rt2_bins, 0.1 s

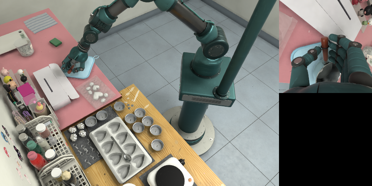R 755 165 71, 53 25 -81, 85 -12 51, 19, tips 0 -21 144, 35 16 146, 12 16 147, -12 16 147, -35 17 147. Camera 253 925 960, 10 -59 -80, -99 -16 0

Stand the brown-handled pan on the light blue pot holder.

0 125 127 133 128 128 128 170 128 126 128 128 131 128 128 130 128 128 130 128 128 131 128
